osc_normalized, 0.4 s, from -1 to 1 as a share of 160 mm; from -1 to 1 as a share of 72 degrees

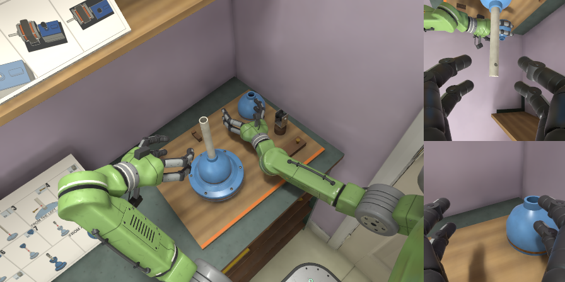R 663 -208 970, 94 -32 -9, -32 -94 -9, 108, tips 19 -62 147, 18 62 147, -18 62 147, -18 -62 147. L 523 117 1206, 24 -78 -58, 95 30 0, 56, tips 18 36 146, 18 -36 146, -18 -36 146, -18 36 146. Base. Camera 130 231 1786, 50 -28 -82, -63 -77 -12

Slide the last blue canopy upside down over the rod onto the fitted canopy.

[-0.014, -0.263, -0.141, -0.026, 0.076, -0.262, -0.72, 0.000, 0.000, 0.000, 0.000, 0.000, 0.000, 0.000, 0.000, 0.000, 0.000, 0.000, 0.000, 0.002, 0.002, -0.001, 0.000, 0.000, 0.000, 0.11, 0.000, 0.000, 0.000, 0.000, 0.000, 0.000, 0.000, 0.000, 0.000, 0.000, 0.000, 0.000, 0.000, 0.000, 0.000]
